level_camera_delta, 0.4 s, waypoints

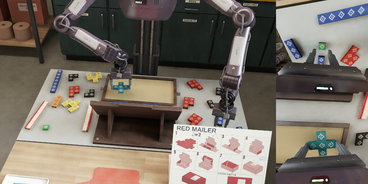R -70 1144 1380, 0 100 -1, -100 0 -5, 89. L 449 1164 1114, 0 100 0, -95 -1 30, 41. Base. Camera 1204, 2 65 76, 100 -2 0

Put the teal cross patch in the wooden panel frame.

R590502536500512500495 L501500500500499500500 B500500500
